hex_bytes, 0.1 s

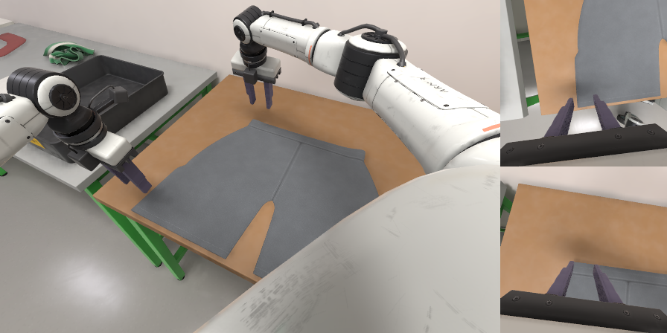R 36 430 662, 14 95 27, 90 0 -45, 48. L -268 431 330, 7 99 15, 90 0 -45, 48. Base. Head -36 49. Camera 1328, 0 75 66, 100 0 0

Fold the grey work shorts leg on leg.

7CA805883800800800A067E381188A8008008009FF800800800800800
